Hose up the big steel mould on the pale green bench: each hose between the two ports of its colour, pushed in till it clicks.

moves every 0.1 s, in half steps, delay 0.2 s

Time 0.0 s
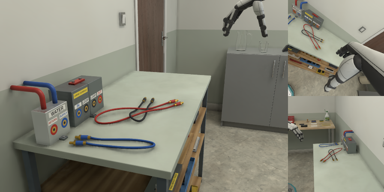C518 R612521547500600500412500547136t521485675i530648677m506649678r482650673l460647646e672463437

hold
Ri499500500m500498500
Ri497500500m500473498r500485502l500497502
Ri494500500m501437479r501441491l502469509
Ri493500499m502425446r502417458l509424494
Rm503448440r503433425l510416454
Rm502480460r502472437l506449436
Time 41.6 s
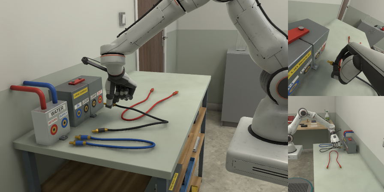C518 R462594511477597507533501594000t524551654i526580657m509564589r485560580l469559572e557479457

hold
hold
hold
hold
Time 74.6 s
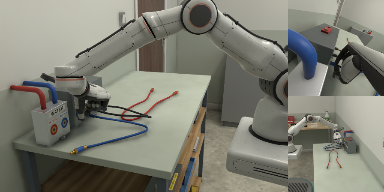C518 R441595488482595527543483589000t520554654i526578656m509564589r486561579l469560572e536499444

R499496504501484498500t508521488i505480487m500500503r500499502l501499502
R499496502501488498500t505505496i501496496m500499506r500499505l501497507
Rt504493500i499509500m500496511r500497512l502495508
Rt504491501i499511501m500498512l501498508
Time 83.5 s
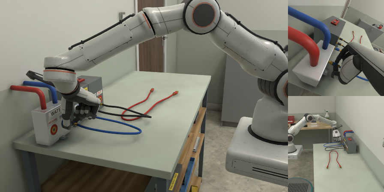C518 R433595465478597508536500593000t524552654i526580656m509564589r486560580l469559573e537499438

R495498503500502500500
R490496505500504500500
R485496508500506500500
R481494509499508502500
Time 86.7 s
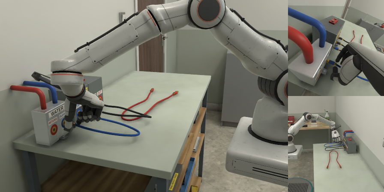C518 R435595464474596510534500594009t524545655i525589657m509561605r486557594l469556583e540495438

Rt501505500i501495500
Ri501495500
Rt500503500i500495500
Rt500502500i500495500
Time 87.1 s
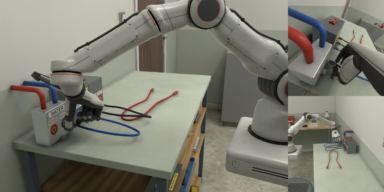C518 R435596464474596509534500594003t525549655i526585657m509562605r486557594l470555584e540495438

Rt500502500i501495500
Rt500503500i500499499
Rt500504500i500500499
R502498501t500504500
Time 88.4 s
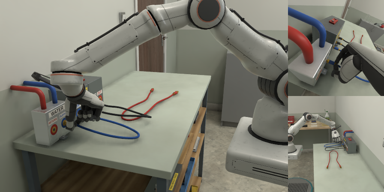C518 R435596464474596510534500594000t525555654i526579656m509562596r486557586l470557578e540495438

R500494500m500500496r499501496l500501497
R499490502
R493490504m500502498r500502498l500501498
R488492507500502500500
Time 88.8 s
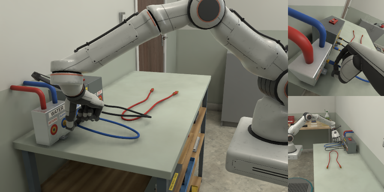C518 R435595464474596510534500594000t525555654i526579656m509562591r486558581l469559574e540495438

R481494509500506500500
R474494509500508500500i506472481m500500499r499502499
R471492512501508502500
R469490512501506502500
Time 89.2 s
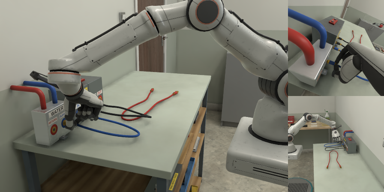C518 R434595464476596510538500592000t522556654i526579656m509564590r486560580l469559572e537499438

R474492511
hold
hold
hold
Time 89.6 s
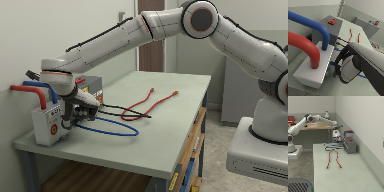C518 R432595465476596512543500590000t519556653i526580657m509564589r485561579l469560572e535502438

hold
hold
hold
R491494508500490500500t510524486i506474483m500500501r500500501l501499501
R498494506500484500500t508511493i503487491m500499507r501497504l501499502
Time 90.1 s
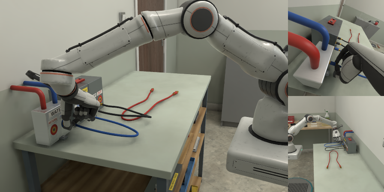C518 R432595465475596512543500590000t519556653i526580657m509564589r485561579l469560572e535502438

R501494504t506495500i500503498m500497511r501496510l501498507
Rt505489502i499509500m500499509r500497511l501497510
Rt505489502i498510501r500499508l501498508
R503496503i499507501m500500503l500499505
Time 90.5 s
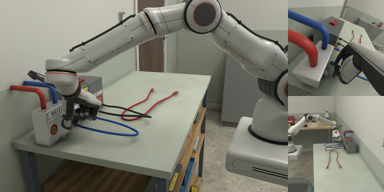C518 R432594465474596511537500593000t523551654i526583655m509561599r486557589l470557579e537498438

R506486500t500498500i500501500m500500503r500500502
R512470502m500500503
R528462525500508500500t500501500m500500503
R545466553499518502500t500501500i500499500m500500503
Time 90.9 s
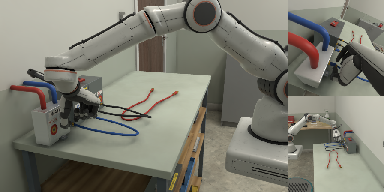C518 R433591465475596510537500593010t525544655i525589656m509561603r486557593l470556584e539497438

R554480577498526501500
R558492586498530499500
R559498595498530499500
R560498591498530499500
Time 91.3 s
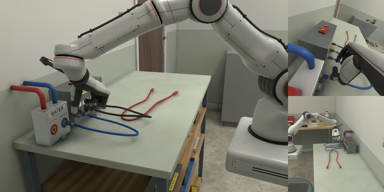C518 R443587480476596514552501585009t525545655i525589657m509561605r486557594l469556584e543491444

R560498591500532500500
R562498594500532500500
R562498594500530500500
R562500594500532500500
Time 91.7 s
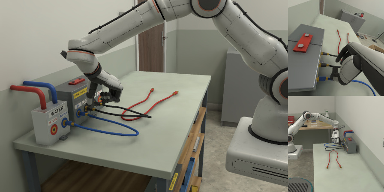C518 R456587500478596517570503571009t525545655i525589657m509561605r486557594l469556584e546488453

R558502591500532500500
R558502593500530500500
R561504596500532500500
R558504593500530500500
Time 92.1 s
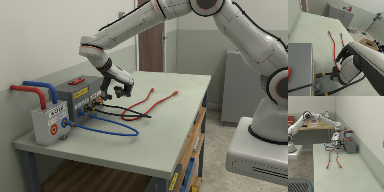C518 R468587521482596521585504553009t525545655i525589657m509561605r486557594l469556584e548488462

R558506591500530500500
R558506591502530501500
R558506591502530501500
R560508591500530500500
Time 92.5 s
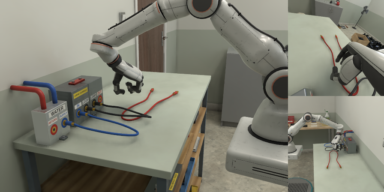C518 R481589541487596524594505532009t525545655i525589657m509561605r486557594l469556584e549491472

R558508591500530500500
R558508593502530501500
R558508593502532501500
R558510591501530502500
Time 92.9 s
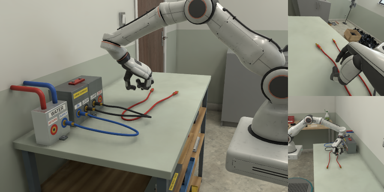C518 R493591562492596526599505510009t525545655i525589657m509561605r486557594l469556584e549497484

R552510583501526502500
R548506575502524501500
R534504554502518501500
R523504536502512501500
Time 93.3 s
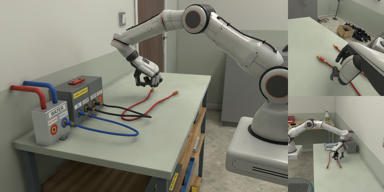C518 R505593580497596527599506489009t525545655i525589657m509561605r486557594l469556584e550506496

R512500516502506501500
R507498506
hold
hold
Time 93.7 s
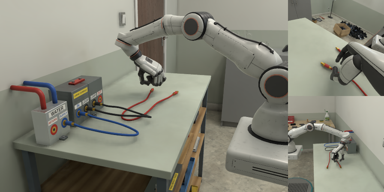C518 R508594586498596528598507483009t525545655i525589657m509561605r486557594l470556584e550510500

R501498498
hold
R502498499
hold
R501502504
R500510513500502500500
R502522521500506500500
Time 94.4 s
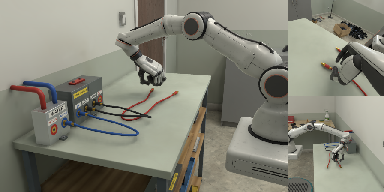C518 R508594586498596528598507483009t525545655i525589657m509561605r486557594l470556584e550511500

R503534530502506501500
R504538528502504501500
R503536518
R500526506t500504500i501495500
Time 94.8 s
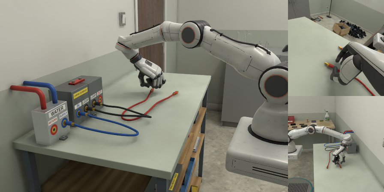C518 R508601592499596528598507479009t525545655i525589657m509561605r486557594l470556584e549521505

R500514500
R500504500500500500500t500504500i500495500
R501500498t500503500i500495500
Ri500495500
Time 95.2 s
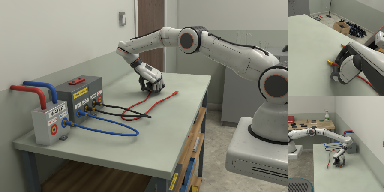C518 R508605593499596528598507479003t525549655i526584657m509561605r486557594l469556584e548524506

Rt500503498i501495498m500501499
Rt502515492i503486491m500500496r500501497l501500497
Rt503526485i505477484m500499495r500500496l501501496
Rt504528484i506475483m500500495r500500496
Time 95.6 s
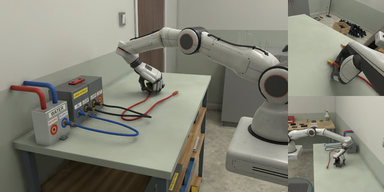C518 R508605593500596528598507479000t525550654i526580656m509562604r486557593l470556584e548524506

Rt504529484i506473483m500500495r500500496l501501496
Rm500500496r500500496
Rt504528484m500500496r500501496l500501497
Rm500500496r499501496l500501497
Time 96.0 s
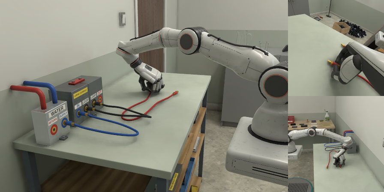C518 R508605593500596528598507479000t525552654i526580656m509561597r486557587l470557578e548524506

Rm500500496r499501496l500501497
Rm500500496r500501496l500501497
R501498496
Rm500502498r500502498l500501498
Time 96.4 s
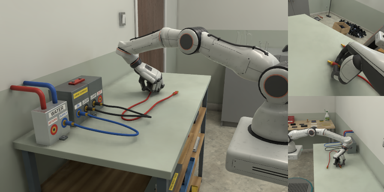C518 R508605593499596528598507479000t525552654i526580656m510561592r486558582l469558574e548524506

hold
hold
R501484496500496500500m500501499r499502499
R499470496500488500500
R494460492500478500500
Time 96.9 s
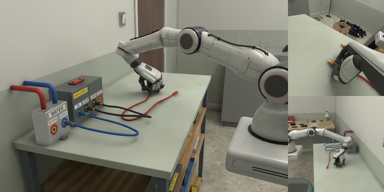C518 R508605593499596528598507479000t525552654i526580656m510563590r486560580l469560573e548523506

R493462489501470498500
R493470489501466498500
R493480489501464498500
R491488489501462498500
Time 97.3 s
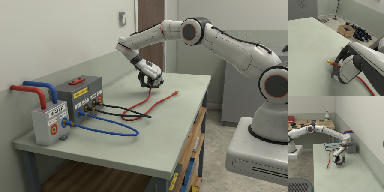C518 R506598591495596528600506497000t524552654i526580656m509564589r485561580l469560572e551510500

R491490487501462498500
R492492485501464498500
R491492481501464498500
R491492474501464498500
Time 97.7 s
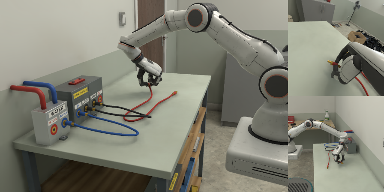C518 R504596589489596526597504526000t525552654i526580656m509564589r485561580l469560572e554499494

R490490470500462500500
R490490464500462500500
R490490457501462498500
R489490453501462498500
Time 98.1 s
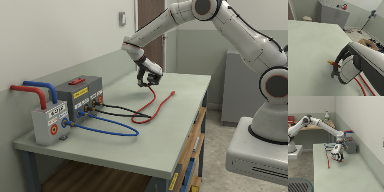C518 R501594583483596522586503552000t525552654i526580656m509564589r485561580l469560572e560489487

R490490449501464498500
R490490443501464498500
R487488438500464500500
R485484433500462500500
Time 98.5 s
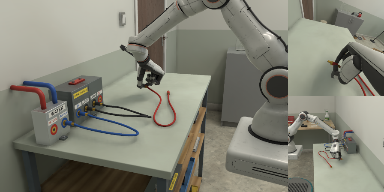C518 R498593573479596518568501573000t525552654i526580656m509564589r485561580l469560572e566480479

R484482426500462500500
R482478420500464500500
R478472412500466500500
R476468407500470500500
